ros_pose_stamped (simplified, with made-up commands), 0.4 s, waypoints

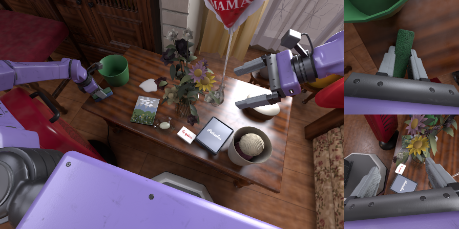R 436 -61 731, -11 74 -67, 97 23 9, 94. L 467 520 395, 19 -13 -97, -58 -82 -1, 29. Camera 111 21 1099, 45 15 -88, 33 -95 0
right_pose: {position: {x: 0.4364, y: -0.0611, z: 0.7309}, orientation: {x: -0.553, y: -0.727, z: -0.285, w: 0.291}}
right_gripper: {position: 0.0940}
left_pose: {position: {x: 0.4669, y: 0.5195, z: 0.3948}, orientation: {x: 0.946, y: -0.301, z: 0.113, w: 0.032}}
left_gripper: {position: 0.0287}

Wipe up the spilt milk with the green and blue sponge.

right_pose: {position: {x: 0.4365, y: -0.0609, z: 0.7309}, orientation: {x: -0.553, y: -0.727, z: -0.285, w: 0.291}}
left_pose: {position: {x: 0.4658, y: 0.5034, z: 0.4156}, orientation: {x: 0.967, y: -0.235, z: 0.087, w: 0.040}}
left_gripper: {position: 0.0200}
